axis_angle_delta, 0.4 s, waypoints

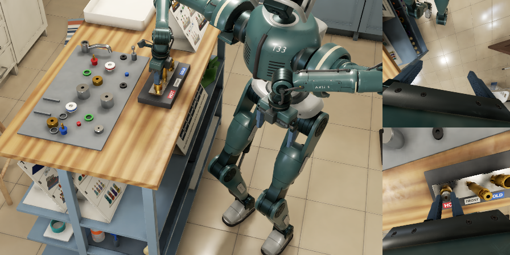R 303 -356 96, 5 -9 -99, -88 -47 0, 21. L 343 237 257, 0 0 -100, 0 100 0, 110. Base. Camera 1367 901 1485, -50 -50 -71, -71 70 0

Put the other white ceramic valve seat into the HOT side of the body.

right position: 0.0 0.0 -0.7; gripper: 1.6
base: 0.0 0.0 0.0
